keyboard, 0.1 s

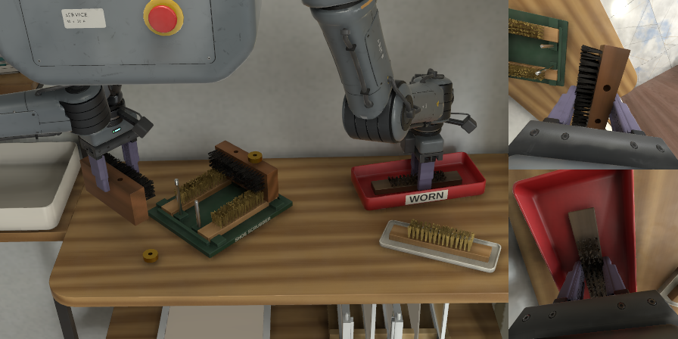R 306 963 1344, 0 100 0, 14 0 -99, 33. L -290 796 1158, 0 100 0, -73 0 -69, 55. Base. Camera 985, -3 57 82, 100 5 0

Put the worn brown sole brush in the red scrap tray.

R> z15 L> x10
